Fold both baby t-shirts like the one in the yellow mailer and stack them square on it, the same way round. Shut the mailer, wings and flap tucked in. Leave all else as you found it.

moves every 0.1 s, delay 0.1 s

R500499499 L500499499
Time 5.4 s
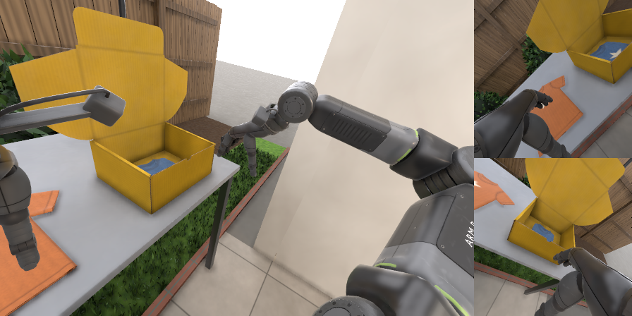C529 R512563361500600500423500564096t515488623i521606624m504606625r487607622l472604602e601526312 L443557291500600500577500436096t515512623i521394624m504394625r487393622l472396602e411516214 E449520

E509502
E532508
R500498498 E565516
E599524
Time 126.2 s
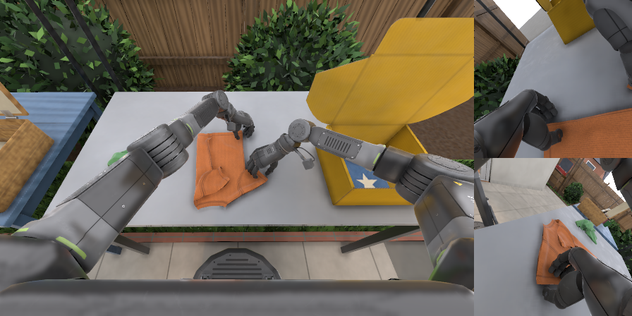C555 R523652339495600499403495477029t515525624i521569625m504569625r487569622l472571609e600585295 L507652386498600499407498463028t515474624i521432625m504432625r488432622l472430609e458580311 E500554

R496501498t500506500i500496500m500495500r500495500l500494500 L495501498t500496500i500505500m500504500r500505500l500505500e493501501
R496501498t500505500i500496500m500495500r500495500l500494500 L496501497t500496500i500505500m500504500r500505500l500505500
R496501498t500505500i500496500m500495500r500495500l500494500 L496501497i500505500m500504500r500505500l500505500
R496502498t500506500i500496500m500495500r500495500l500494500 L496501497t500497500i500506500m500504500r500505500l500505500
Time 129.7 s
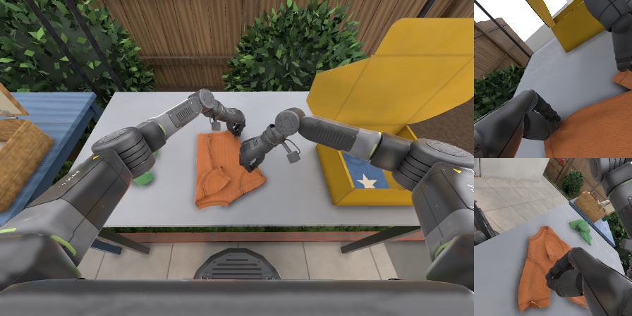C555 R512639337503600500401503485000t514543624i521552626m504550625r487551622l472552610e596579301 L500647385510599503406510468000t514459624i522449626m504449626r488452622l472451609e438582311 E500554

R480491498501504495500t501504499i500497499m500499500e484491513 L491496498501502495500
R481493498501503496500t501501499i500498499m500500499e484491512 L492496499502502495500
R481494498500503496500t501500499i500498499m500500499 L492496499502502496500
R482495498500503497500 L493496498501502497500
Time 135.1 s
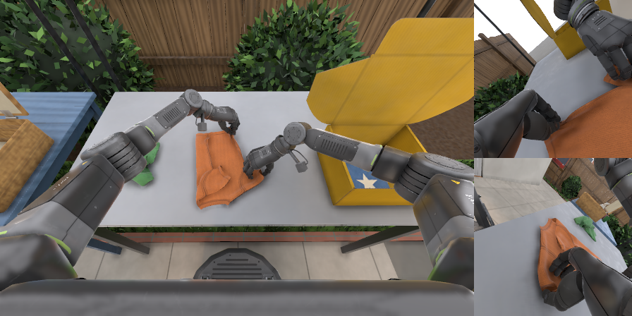C555 R520652338497600500402497483034t514521624i521571625m504570625r488570622l472571609e599585296 L495644385520598506406521473000t514459624i522449626m504449626r488452622l473451609e433585309 E500554

R497501499t501504500m500495500r500495500l500495500
R497501498i500497500m500495500r500495500l500495500
R498501498t500504500i500497500m500495500r500495500l500495500
R498501498t500504500i500497500m500495500r500495500l500495500
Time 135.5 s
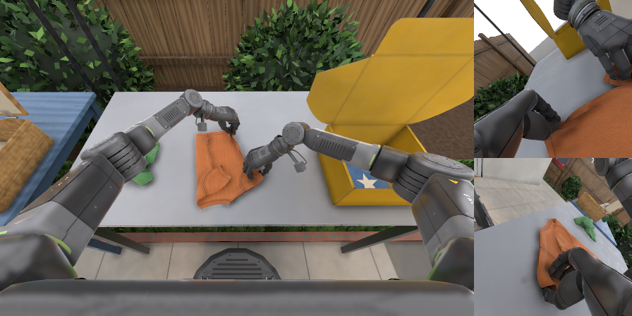C555 R518652338497600500402497483026t515524624i521567625m504564625r488563622l472565609e599585296 L495644385520598506406521473000t514459624i522449626m504449626r488452622l473451609e433585309 E500554

R498501498t500504500i500497500m500495500r500495500l500495500
R498501499t500505500i500497501m500495500r500495500l500495500
R498501499t500505500i500497501m500495500r500494500l500495500
R498501498t500505500i500497500m500495500r500494500l500495500
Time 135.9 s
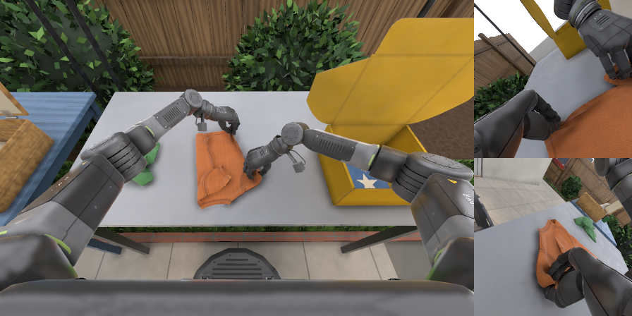C555 R518652338497600500402497483018t515528624i521563625m504558625r488557622l472559609e598585297 L495644385520598506406521473000t514459624i522449626m504449626r488452622l473451609e433585309 E500554

R498501498t500505500i500495500m500495500r500494500l500495500
Rt500505500i500495500m500495500r500494500l501495500
Rt500505500m500495500r500495500l501495500
R500501499t500505500i500495500m500495500
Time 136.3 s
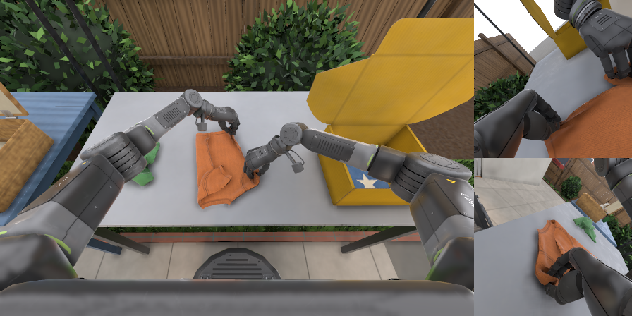C555 R517652338497600500402497483006t515534624i521557625m504553625r487550622l472553609e598585297 L495644385520598506406521473000t514459624i522449626m504449626r488452622l473451609e433585309 E500554

Rt500505500i500495500m500495500
Rt500506500i500495500l500499500
Rt500508499i500494499m500499499
Rt501508498i500496499m500497499
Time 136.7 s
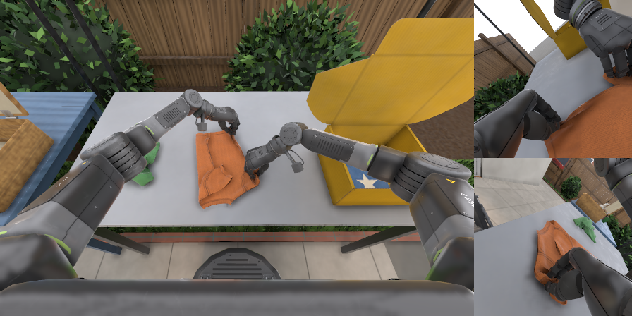C555 R517652338497600500402497483000t515535625i521553626m504549626r487547622l473550609e598585297 L495644385520598506406521473000t514459624i522449626m504449626r488452622l473451609e433585309 E500554

Rt502521493i499489496m500493497
R499499499t504532485i498483492m501489495
R497496499t505538482i498481491m501489494
R495491498500501499500i497481491
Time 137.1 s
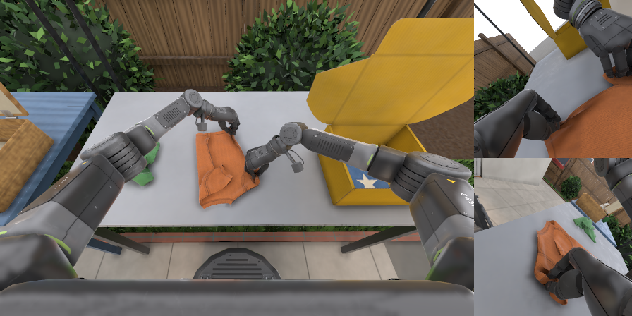C555 R517652338497600500402497483000t515536626i521551626m503549626r487547622l473549609e598585297 L495644385520598506406521473000t514459624i522449626m504449626r488452622l473451609e433585309 E500554

R493487498t505537482i496484492
R493486499500502499500m502489494
R493486499
R493487499500501499500i497481491
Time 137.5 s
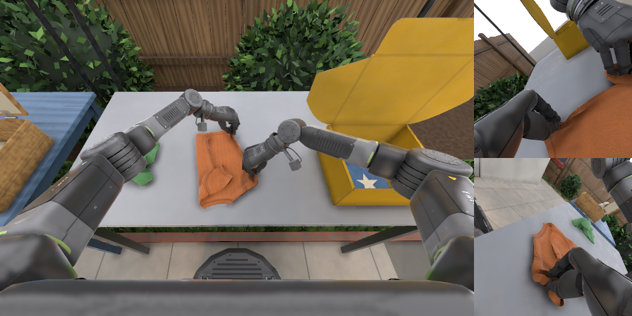C555 R514648337498600500401498484000t514539625i521550626m503549626r487547622l473549609e598583298 L495644384520598506406521473000t514459624i522449626m504449626r488452622l473451609e433585309 E500554

R494489498500501499500
R496492499
hold
hold
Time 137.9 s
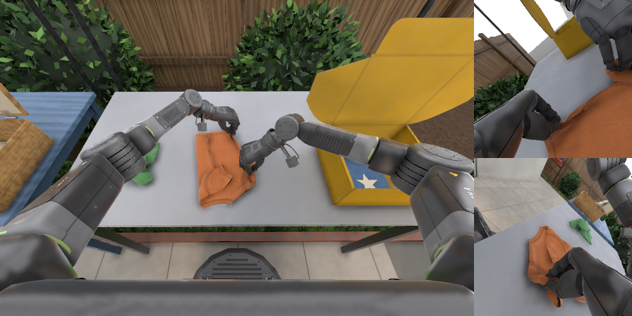C555 R512644337499600500401499486000t514540625i523550626m503549627r487547622l473549609e597581299 L495644384520598506406521473000t514459624i522449626m504449626r488452622l473451609e433585309 E500554

hold
hold
R495495499501501498500
R491491498501502497500
R487488498501502496500e491490510
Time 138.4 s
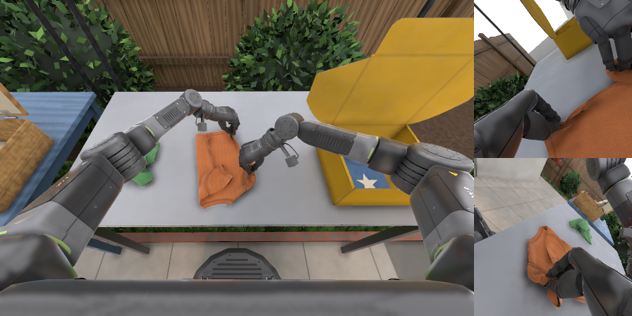C555 R512644337500600500401500486000t514540625i523550626m503549627r487547622l473549609e597581300 L495644384520598506406521473000t514459624i522449626m504449626r488452622l473451609e433585309 E500554

R485489499500502496500e489489511
R483490499500502495500
R483491498501502494500
R483492498501502494500
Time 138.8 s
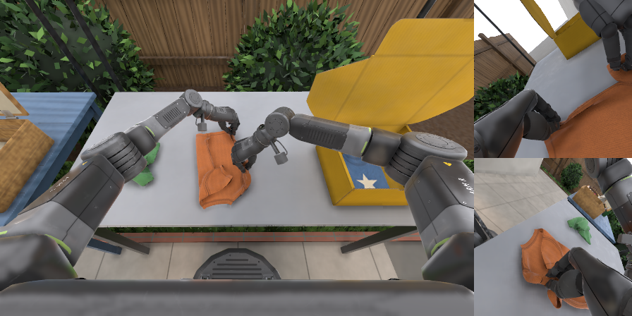C555 R506639337507600500401507489000t514540625i523550626m503549627r487547622l473549609e592577304 L495645385520598506406521473000t514459624i522449626m504449626r488452622l473451609e433585309 E500554

R484494497501502495500
R486496498501502495500
R488497498501501496500
R493498499500501497500
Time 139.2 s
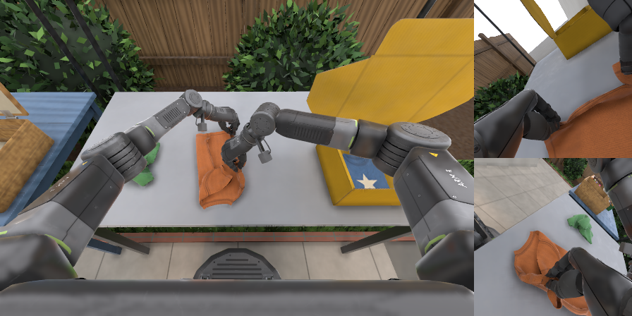C555 R500637336515599501401515492000t514540625i523550626m503549627r487547622l473549609e586575308 L495645384520598506406521473000t514459624i522449626m504449626r488452622l473451609e433585309 E500554

R498498499
hold
R500499499
hold
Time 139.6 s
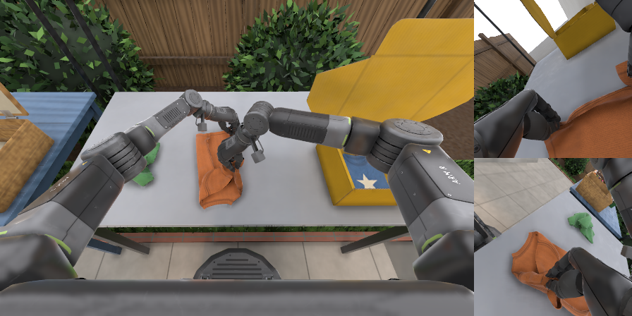C555 R498637336517598501402517493000t514540625i523550626m503549627r487547622l473549609e583574309 L495645384520598506406521473000t514459624i522449626m504449626r488452622l473451609e433585309 E500554

hold
L499499499
R496500498500500499500 L497499498501500498500
R493501498500500497500 L494499498501500497500
R490502498501500496500 L492500498501500496500
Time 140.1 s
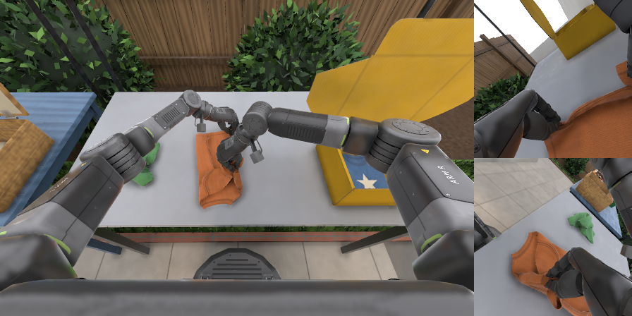C555 R497637336518598501402518493000t514540625i523550626m503549627r487547622l473549609e582574310 L495645384522597506406523473000t514459624i522449626m504449626r488452622l473451609e432585309 E500554

R489503498501500495500 L491501498502500495500
R490504498501500495500 L491502497502500494500
R490505498501500495500 L491502497501500494500
R489506498501500494500 L491502497501500494500
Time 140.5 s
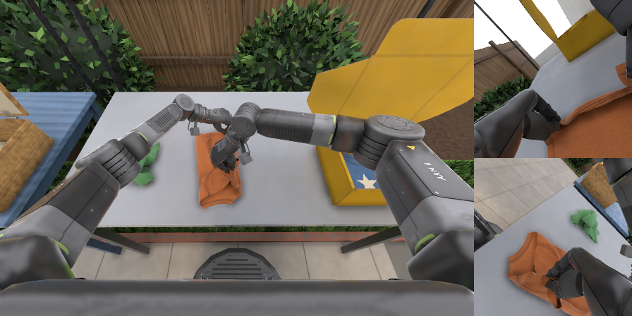C555 R493639336524597502403524493000t514540625i523550626m503549627r487547622l473549609e576574312 L492645384528596508408529474000t514459624i522449626m504449626r488452622l473451609e429588307 E500554

R490507498500500494500 L492503498502499494500
R490507498500500494500 L492503498502499494500
R492508498501500494500 L493504497502500495500
R493508498501500494500 L494504498501500495500
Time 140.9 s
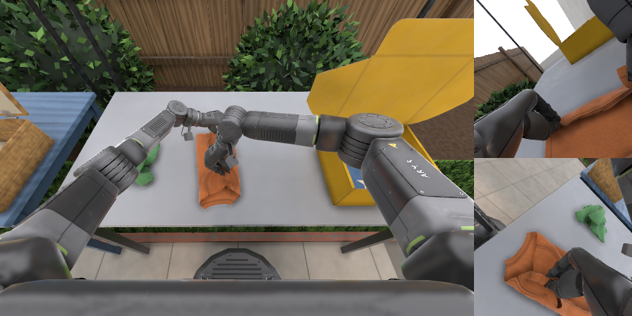C555 R489642335533594502406533493000t514540625i523550626m503549627r487547622l473549609e568574313 L489647384536593511411537474000t514459624i522449626m504449626r488452622l473451609e428591304 E500554

R494508497501500495500 L495505498501500496500
R495508498501499496500 L496504498501500496500
R496507498500500496500 L497503498501500497500
R498504498 L499501498501500498500
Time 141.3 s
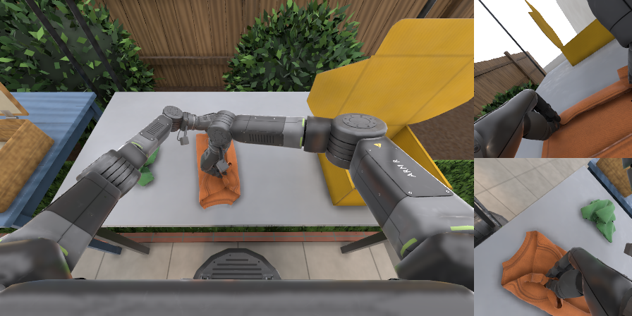C555 R487646335541591503409541493000t514540625i523550626m503549627r487547622l473549609e561575314 L486649383543590512414544475000t514459624i522449626m504449626r488452622l473451609e428593303 E500554

R500501499500500499500
hold
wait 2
L500499499
R499499499500500501500
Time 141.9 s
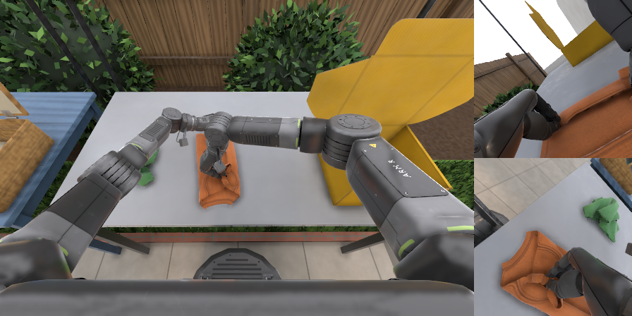C555 R486647335542591503410542493000t514540625i523550626m503549627r487547622l473549609e559575314 L486650383544589513414545475000t514459624i522449626m504449626r488452622l473451609e428594303 E500554

R497499499500500502500 L499499499
R495499499500500503500 L499499498
R494499499500500504500 L498499498
R495500499500500503500
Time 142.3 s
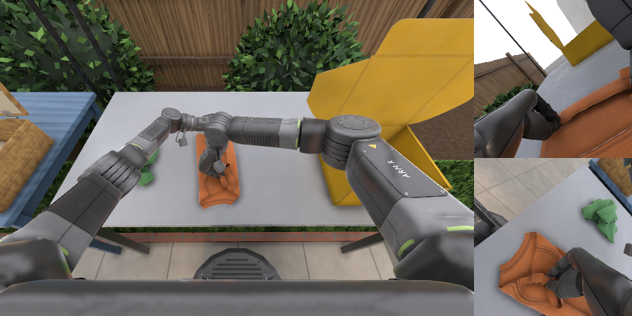C555 R485647335540592503409540493000t514540625i523550626m503549627r487547622l473549609e559576314 L485650383544589513414545475000t514459624i522449626m504449626r488452622l473451609e428594303 E500554

hold
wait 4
R501498499
hold
hold
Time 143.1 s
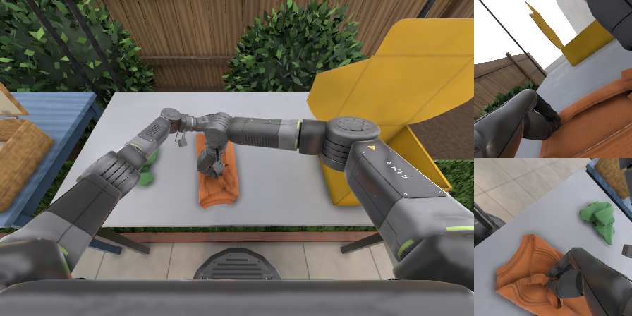C555 R483647335538593503408538493000t514540625i523550626m503549627r487547622l473549609e559576314 L485650383544589513414545475000t514459624i522449626m504449626r488452622l473451609e428594303 E500554

R501499499
hold
R501499499500500501500t505534483i496482491
R499499499500500504500t504523489i497490495m501496496r499506500l499505501 L500498499500500501500t504479490i498510496m500503497r499495500l499495501
R498498499500500506500t502501497i499507500m501509498r499515501l499513501e507501500 L498498498499500503500t502500497i499495499m500491499r499487500l498489501
R498498499500500507500t501485500i499517500m501519499r500519501l499522501 L497498498499500503500t501515500i499487499m500488499r499480500l499480500
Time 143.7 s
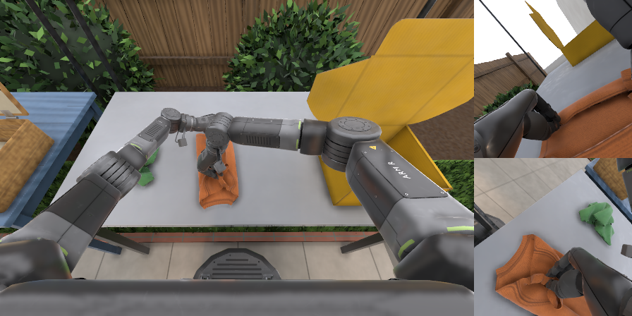C555 R483647335535593503407536493000t514540625i522550626m503550627r487548622l472550610e560577313 L485650383543589513414545475000t514459624i521448626m504449625r488452622l472450609e428594303 E500554

R498498499499500508500t502481500i499517500m501518499r500517500l500516500 L497498499499500503500t502519501i500484500m500484500r500484500l500481500
R497498498499500508500t501481501i499516499m501514500r501510499l501507499 L497498499499500503500t501518502i500484500m500488501r501489500l502489499
R497499498500500508500t500492500i500507499m500505500r501505499l501504499 L497498499499500504500t500508501i500493500m500493501l501496499
R497499498500500508500t500499500i500502500l501503499 L497498499499500504500t500501500
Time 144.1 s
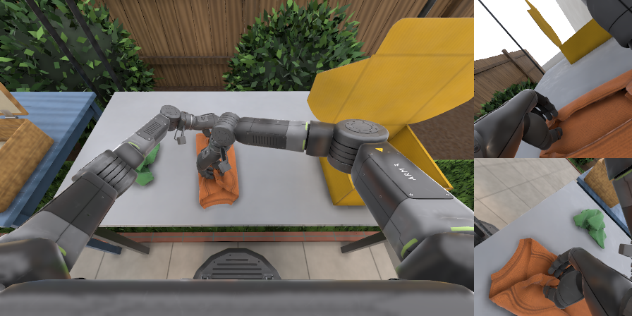C555 R481646335525597502404525493029t515525624i521568625m504569625r487568622l472569610e564578313 L483650383539591511412541475026t515474624i521432626m504433625r487432622l472429610e426593303 E500554

R497499499499500507500r500501500 L497498499499500503500l500499500
R498499499499500507500 L497499498499500503500
R496499499500500508500 L496499498500500503500
R492498498500500507500 L496498499500500503500
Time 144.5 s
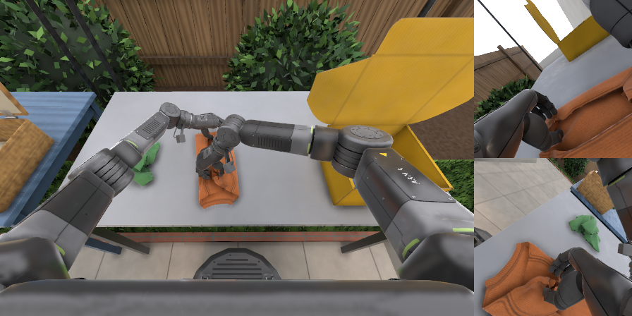C555 R479646334515599501401515493032t515523624i521570625m504570625r488570622l473572609e567581311 L482650383534593510410536474029t515475624i521431625m504431625r488430622l472429609e425592303 E500554

R487499497499500506500 L496498499499500504500
R486499497499500505500 L495498498499500504500
R487499498500500505500 L495498498499500504500
R489498498500500505500 L494498498499500504500
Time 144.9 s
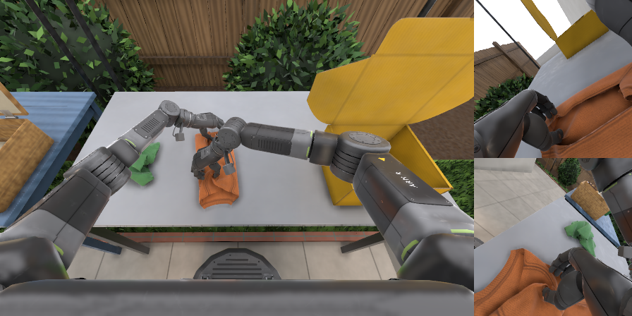C555 R474646334506600500400506493032t515524624i521570625m504570625r487570622l473572609e566584310 L479650382530595509409531474029t515475624i521431625m504431625r488430622l472428609e423591303 E500554

R491498499500500506500 L495497499499500504500e497492503
R495496500500501505500 L494497498499499504500
R499493500500502504500 L494495498499498504500
R503485500500503502500 L494491497498496504500
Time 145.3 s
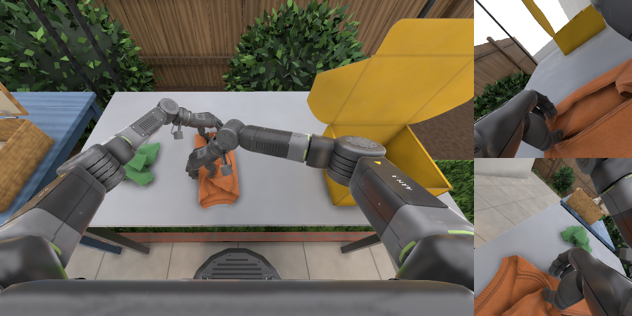C555 R470646334499600500400499493032t515524624i521570625m504570625r487570622l473572609e566586309 L477649382525597508407526473029t515475624i521431625m504431625r488430622l472428609e421589304 E500554

R505477501500503501500 L494485498498495504500
R507473502500503500500e510484506 L494480498499495504500
R510475504500504500500 L493478498499494504500
R513480504500508500500 L492479498499494504500
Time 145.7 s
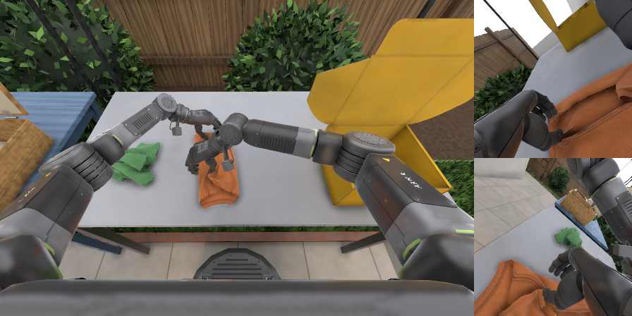C555 R472638334496600500400496497032t515524624i521570625m504570625r487570622l473572609e569582310 L473644381518598506408519466029t515475624i521431625m504431625r488430622l472428609e414586303 E500554

R518486505500511499500 L491481497498494504500
R525489506500512499500 L487483496498494504500
R532491507500511499500 L484484495498494504500
R537493507499511499500 L481486494498494504500
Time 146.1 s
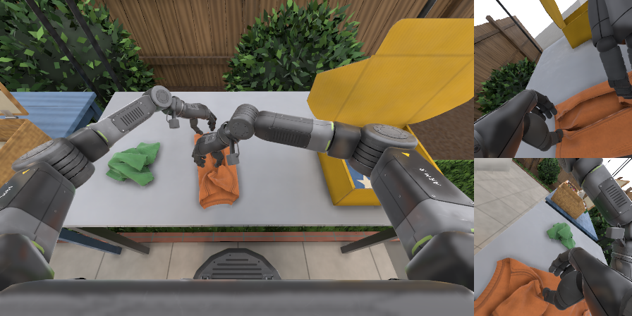C555 R479632337497600501401497511032t515524624i521570625m504570625r487570622l473572609e577578310 L469637381511599505410513458029t515475624i521431625m504431625r488430622l472428609e407581302 E500554

R541493507499511499500 L479488494498494504500e483486495
R543494507500510499500 L477489494498495503500
R544495508500509499500 L477490493498495503500
R544497508500509499500e532492485 L476490493498496503500
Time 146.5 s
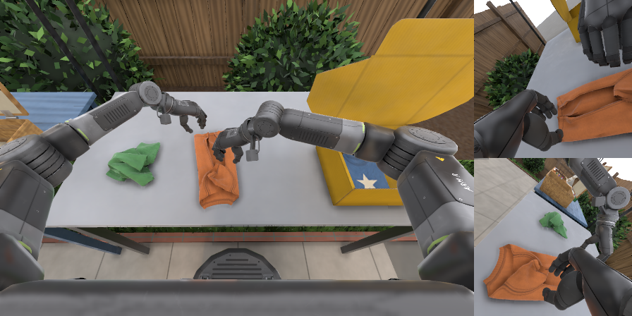C555 R493629340498600500403498525032t515524624i521570625m504570625r487570622l473572609e591576305 L461633379506600504413507450029t515475624i521431625m504431625r488430622l472428609e399576299 E500554

R543497507500508499500e530491484 L477491493498496503500
R544498507500507499500e528492483 L477493493498496503500
R542498507500507500500 L478493493499496503500
R526499504499505500500 L486495495
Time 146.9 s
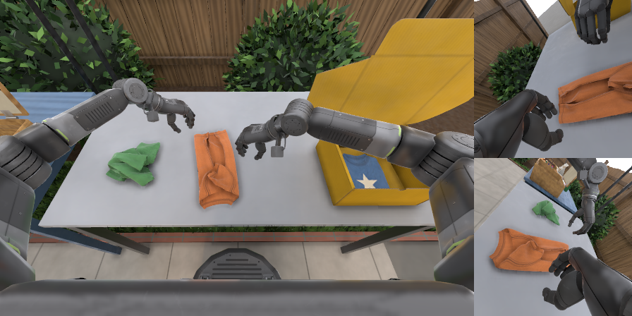C555 R514628344500600501408499538032t515524624i521570625m504570625r487570622l473572609e604573298 L449629376501600501417502444029t515475624i521431625m504431625r488430622l472428609e393572295 E500554

R509499501
hold
hold
hold
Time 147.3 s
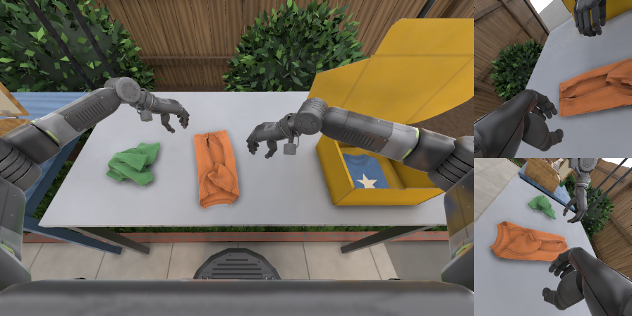C555 R520628346500600500409500542032t515524624i521570625m504570625r487570622l473572609e608572295 L445628375500600501418500443029t515475624i521431625m504431625r488430622l472428609e390571294 E500554

hold
L506500502500496500500t500505500i500495500m500495500r500495500l500495500
L510501505500492500500
L513501506500490500500
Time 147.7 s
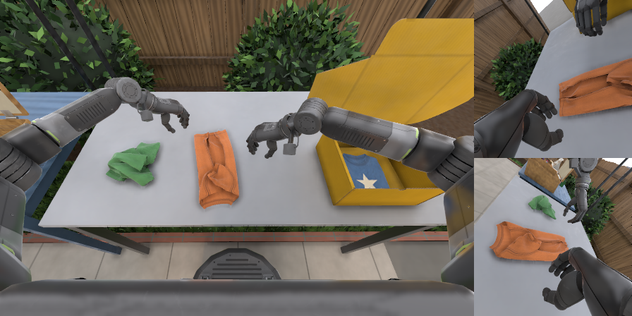C555 R520628345500600500409500542032t515524624i521570625m504570625r487570622l473572609e608572296 L446628375500600500419500441031t515476624i521430625m504430625r488429622l472428609e391571294 E500554

L513501506500489500500
L513501506500489500500
L513502506500488500500
L514503506501487500500
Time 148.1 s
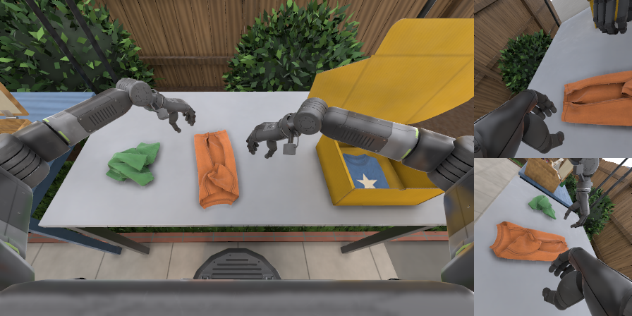C555 R520628345500600500409500542032t515524624i521570625m504570625r487570622l473572609e608572295 L451629378500600500429500429039t515480624i521426625m504426625r488425622l472424609e393572296 E500554

L515504506501487500500
L515504507500486500500
L515504507500485500500e512500509
L515505506501484500500
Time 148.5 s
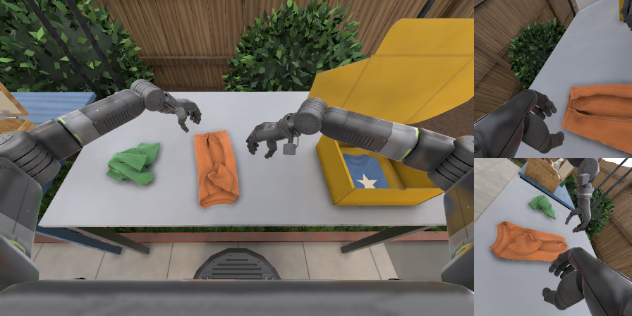C555 R520628345500600500409500542032t515524624i521570625m504570625r487570622l473572609e608572295 L457631381500600500444500417039t515480624i521426625m504426625r488425622l472424609e397573299 E500554

L514506505501484500500
L513506504500484500500
L513507504500484500500
L513507503500485500500
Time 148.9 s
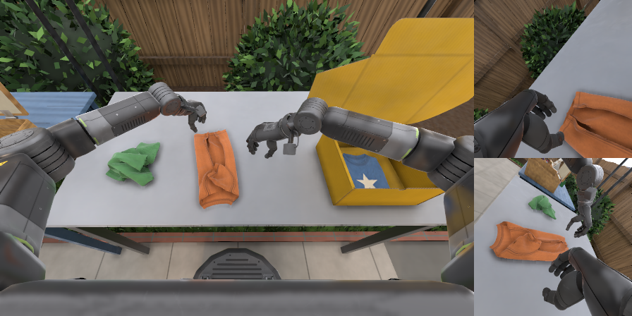C555 R520628345500600500409500542032t515524624i521570625m504570625r487570622l473572609e608572295 L463634384500600500465500406039t515480624i521426625m504426625r488425622l472424609e403574302 E500554

L511508503500485500500
L510507502500485500500
L509507502500486500500
L508507501501487501500
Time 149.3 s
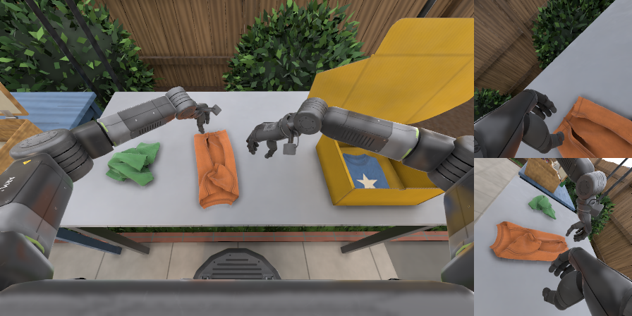C555 R520628345500600500409500542032t515524624i521570625m504570625r487570622l473572609e608572295 L468637386500600500487500401039t515480624i521426625m504426625r488425622l472424609e409577305 E500554

L507508501500488501500
L507508500500489500500
L506507501500489500500e515503504
L505507500500490500500e514502504
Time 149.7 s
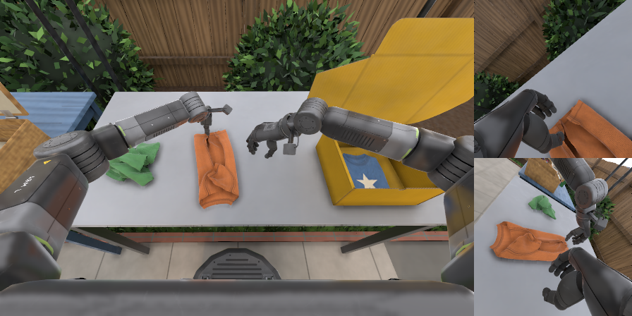C555 R520628345500600500409500542032t515524624i521570625m504570625r487570622l473572609e608572295 L471641386500600500503500400039t515480624i521426625m504426625r488425622l472424609e416580306 E500554

L505506500501491500500
L503504499501494500500
hold
hold
